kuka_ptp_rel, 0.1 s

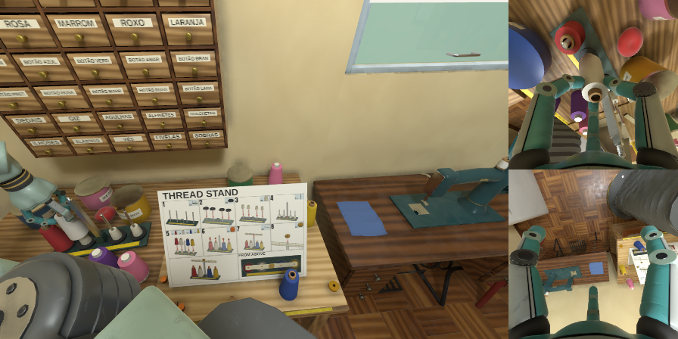R joints 154 56 -114 102 -110 149 76, 336 -336 1405, 0 0 -100, 0 100 0, 142, tips 0 -82 147, 71 41 147, -71 41 147. L joints 107 120 -105 72 -124 101 -33, 91 765 1008, 11 -2 -99, 71 70 6, 33, tips 0 25 146, 21 -11 146, -22 -12 146. Torso joints 491. Base. Camera 92 50 1536, 63 43 -65, 57 -82 0

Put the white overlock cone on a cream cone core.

L: PTP_REL {A1 1.14, A2 0.07, A3 -1.94, A4 -0.52, A5 0.48, A6 -1.47, A7 0.31}
L: GRIP(18.1)
